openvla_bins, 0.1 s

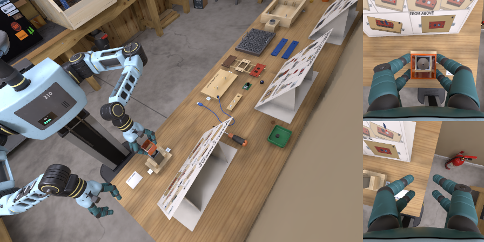R -260 306 670, 53 60 60, -41 80 -43, 36, tips 19 -26 131, 19 26 131, -19 26 131, -19 -26 131. L -148 111 791, 49 67 57, -60 73 -34, 40, tips 19 28 131, 19 -28 131, -19 -29 131, -19 28 131. Base. Camera 861, -18 -54 -82

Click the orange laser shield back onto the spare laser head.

128 128 128 128 128 128 82 128 128 128 128 128 128 128 128 128 128 128 128 129 131 134 128 128 128 59 128 128 128 128 128 128 128 128 128 128 128 128 128 128 128
